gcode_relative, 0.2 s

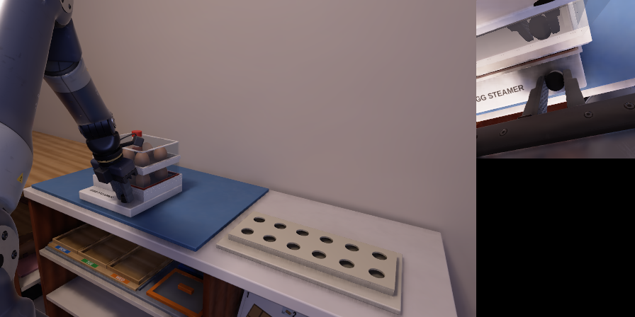R 527 284 62, 31 0 -95, 1 -100 0, 24. Base. Camera -15 -344 426, 85 44 -29, 48 -88 6

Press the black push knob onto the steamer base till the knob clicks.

G91 G1 X-0.1 Y0.0 Z-3.9 A0.0 B0.0 C0.0 S16.0
